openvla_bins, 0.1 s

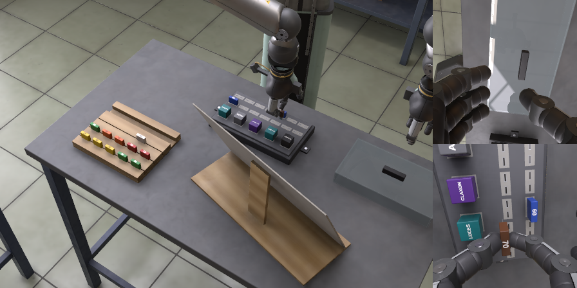R 174 -96 1553, 4 60 80, 56 -68 48, 2, tips 0 -11 143, 23 77 145, 0 9 145, -23 78 145. L 489 -28 1369, 5 61 79, -54 68 -49, 29, tips 0 24 145, 23 -23 147, 0 -23 147, -23 -23 147. Base. Camera 2075, -1 -66 -76

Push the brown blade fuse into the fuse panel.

134 132 131 128 128 128 0 128 128 128 128 128 128 128 128 128 128 128 128 128 128 128 128 128 128 60 128 128 128 128 128 128 128 128 128 128 128 128 128 128 128
